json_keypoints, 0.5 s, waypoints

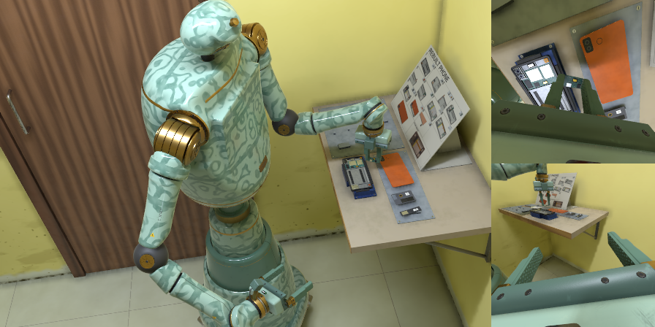R 323 -270 912, 46 88 -7, 87 -43 24, 110. L 416 297 885, 1 2 -100, 100 -7 1, 29. Base. Camera 741 -1170 2285, -36 64 -68, 92 37 -14
{"right": {"points": [267.3, -375.9, 920.2, 266.2, -241.6, 895.8, 379.0, -297.9, 927.5]}, "left": {"points": [415.0, 295.1, 1004.9, 440.5, 295.6, 885.1, 391.6, 299.3, 884.8]}, "base": [0.0, 0.0, 0.000]}

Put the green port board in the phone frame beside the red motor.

{"right": {"points": [267.3, -375.8, 920.2, 266.1, -241.6, 895.8, 379.0, -297.8, 927.5]}, "left": {"points": [412.6, 212.2, 995.2, 435.4, 220.4, 875.2, 390.3, 204.2, 875.1]}, "base": [-0.1, 0.0, 0.000]}
